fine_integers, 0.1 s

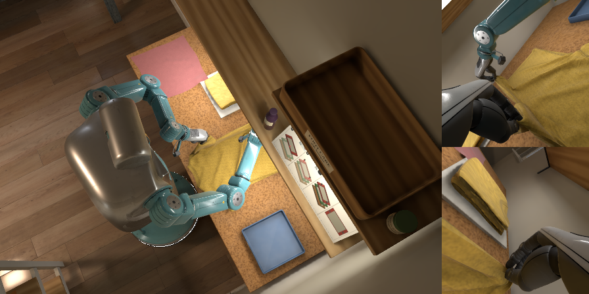R 649 -75 76, 42 1 -91, 53 81 25, 0, tips 15 42 123, 21 56 125, 4 53 124. L 333 -14 128, 2 3 -100, -93 37 0, 0, tips 7 -50 120, 18 -52 125, 3 -55 126. Base. Camera 108 -497 1698, 17 25 -95, 81 -59 -1
64946,-7463,7590,8355,25971,1905,0,1532,4241,12279,2114,5566,12528,396,5293,12426,33323,-1437,12849,-17443,25737,297,0,707,-4975,11966,1787,-5218,12461,263,-5515,12608,0,0,0

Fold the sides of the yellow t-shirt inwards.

64679,-9026,7381,8410,25898,2264,0,1648,5036,11997,2006,4778,12194,444,5219,12402,32859,-4814,12595,-17121,25765,433,0,1775,-6685,11167,1962,-3585,11732,456,-4513,12060,-1,0,0
